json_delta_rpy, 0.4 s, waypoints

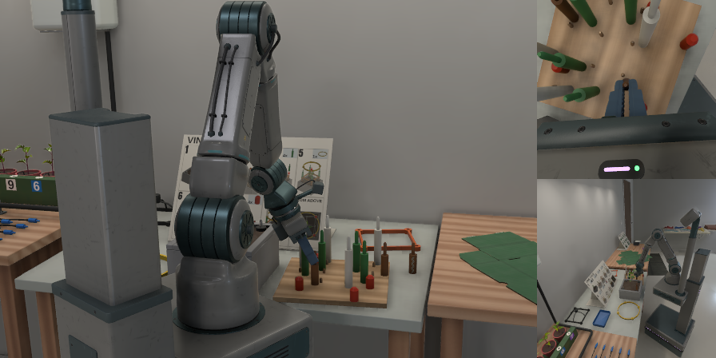R 442 115 818, 36 -25 -90, -58 -82 -1, 6. Base. Camera -651 -845 1367, 69 69 -24, 70 -71 -3

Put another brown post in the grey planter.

{"arm": {"position": {"x": 0.0, "y": -0.3, "z": 30.4}, "rotation": {"roll": 0.1, "pitch": 0.0, "yaw": 0.0}, "grip": 0.00}, "base": {"forward": -0.2, "left": 0.0, "turn_left": 0.0}}
